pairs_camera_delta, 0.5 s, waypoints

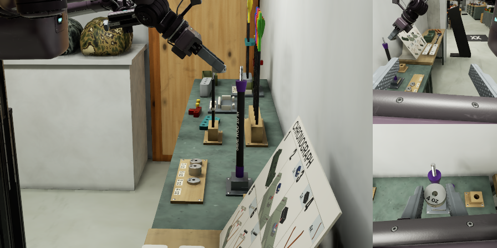R 78 -144 1344, 77 61 19, 0 29 -96, 34. L -187 -309 1703, 10 36 -93, -98 17 -4, 110. Base. Camera 583, -1 -96 -29

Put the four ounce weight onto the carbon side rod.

R: position x=+21 y=-19 z=-4 rotation rx=-0.1 ry=+0.8 rz=+0.4 grip=-33 | L: position x=-1 y=+0 z=+0 | base forward=+0 left=+0 turn_left=+0.0
